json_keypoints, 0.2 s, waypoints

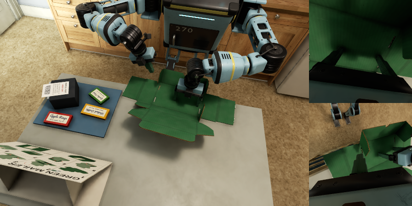R 408 -169 997, -9 41 -91, 9 91 40, 0. L 487 24 905, 4 -1 -100, 10 100 0, 100. Base. Camera 1117 -37 1714, -58 -9 -81, -20 98 3
{"right": {"points": [418.5, -218.3, 1105.9, 407.0, -178.2, 993.0, 408.7, -160.0, 1001.0]}, "left": {"points": [481.9, 25.1, 1025.0, 493.1, 84.3, 905.1, 481.4, -35.3, 905.2]}, "base": [0.0, 0.0, 0.000]}

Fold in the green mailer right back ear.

{"right": {"points": [451.3, -253.7, 1086.8, 450.0, -208.8, 975.1, 451.7, -190.5, 984.3]}, "left": {"points": [471.1, 27.8, 1015.9, 493.2, 85.2, 896.6, 481.5, -34.5, 897.5]}, "base": [0.0, -0.1, 0.000]}
